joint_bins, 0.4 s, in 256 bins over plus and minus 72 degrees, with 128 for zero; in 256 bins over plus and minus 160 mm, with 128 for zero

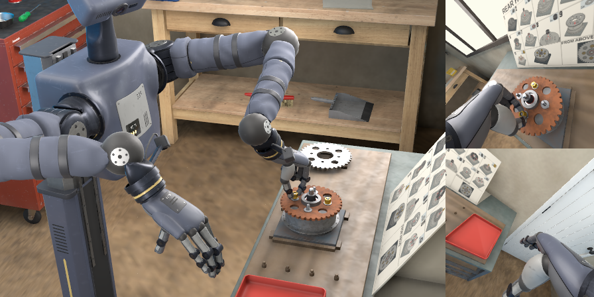R joints 5 107 4 118 -90 58 -146, 469 -396 1105, 0 0 -100, 100 0 0, 96, tips 15 -12 123, 21 106 124, 4 106 125, -13 107 122, -28 104 102. L joints 102 15 -109 102 76 -101 143, 508 74 969, 0 -1 -100, -55 -83 0, 1, tips 14 -35 124, 16 -58 124, 7 -45 63, -10 -42 56, -22 -42 51. Torso joints 694. Base. Camera 939 -1208 1826, -38 79 -48, 91 42 -4

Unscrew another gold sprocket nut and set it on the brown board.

128 128 128 128 128 128 128 255 128 128 128 128 128 128 128 128 128 128 128 128 128 128 128 132 113 116 94 173 123 173 0 128 128 128 128 128 128 128 128 128 128 128 128 128 128 128 129 128 128 128
